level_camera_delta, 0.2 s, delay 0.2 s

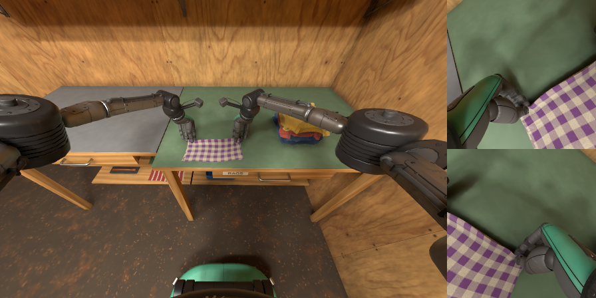R 56 472 496, -14 93 -35, -6 35 93, 0, tips 14 41 124, 21 51 126, 5 51 125, -13 47 122, -28 49 110. L -143 474 496, 13 93 -35, -7 -35 -94, 0, tips 15 -41 125, 22 -53 126, 4 -52 125, -13 -47 122, -28 -49 109. Base. Head 0 40. Camera 1293, 0 74 68, 100 0 0

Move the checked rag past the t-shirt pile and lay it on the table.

R500498504506500500520t501486500i500515500m500513500r500521501l500519501 L500499504505500500520t500514500i499486499m500487500r500482500l500482500 B500500500
